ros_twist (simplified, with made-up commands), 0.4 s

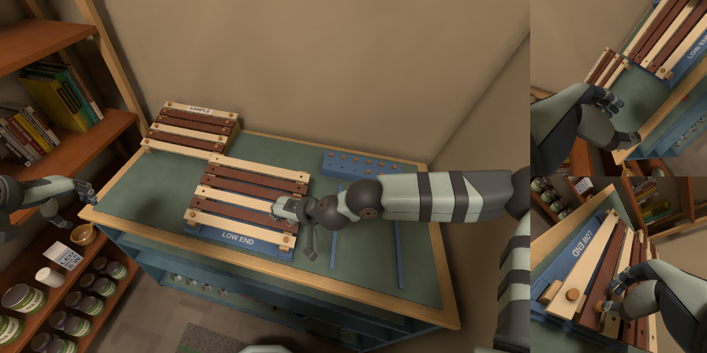R 466 -51 110, 26 -4 -97, 50 86 9, 20, tips 12 23 105, 20 55 105, 5 55 105, -8 34 53. L 396 380 258, 1 -1 -100, -94 34 -1, 45, tips 13 -11 104, 18 -68 105, 3 -68 106, -11 -68 102. Base. Head 0 49. Camera 131 1 671, 66 0 -75, 0 -100 0

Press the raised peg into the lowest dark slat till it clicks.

right_twist: {linear: {x: 0.004, y: -0.003, z: -0.021}, angular: {x: 0.00, y: 0.00, z: 0.00}}
right_gripper: {position: 0.020}
right_thumb: {thumb_x: 0.003, thumb_y: 0.000, thumb_z: -0.001}
right_index: {index_x: 0.000, index_y: 0.000, index_z: 0.000}
right_middle: {middle_x: 0.000, middle_y: 0.000, middle_z: 0.000}
right_ring: {ring_x: 0.000, ring_y: 0.000, ring_z: 0.002}
left_twist: {linear: {x: 0.000, y: 0.000, z: 0.000}, angular: {x: 0.00, y: 0.00, z: 0.00}}
left_gripper: {position: 0.045}
left_thumb: {thumb_x: 0.000, thumb_y: 0.000, thumb_z: 0.000}
left_index: {index_x: 0.000, index_y: 0.000, index_z: 0.000}
left_middle: {middle_x: 0.000, middle_y: 0.000, middle_z: 0.000}
left_ring: {ring_x: 0.000, ring_y: 0.000, ring_z: 0.000}
cmd_vel: {linear: {x: 0.000, y: 0.000}, angular: {z: 0.000}}
head: {pan: 0.00, tilt: 0.00}
